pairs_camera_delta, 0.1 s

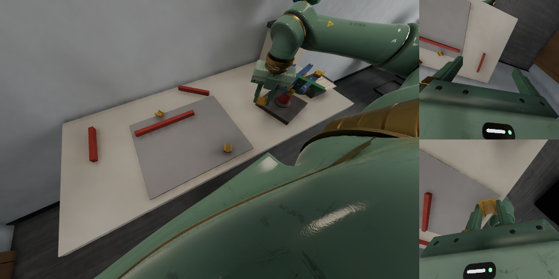R 185 -140 494, -1 52 85, 94 29 -17, 31. L -437 -41 179, 0 52 85, -82 49 -29, 110. Base. Head -34 59. Camera 571, 0 -52 -85

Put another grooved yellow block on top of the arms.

R: position x=+45 y=-30 z=-5 rotation rx=-0.3 ry=+4.0 rz=+5.2 grip=-31 | L: position x=+0 y=+0 z=+0 rotation rx=+0.0 ry=+0.0 rz=+0.0 | base forward=+0 left=+0 turn_left=+0.0
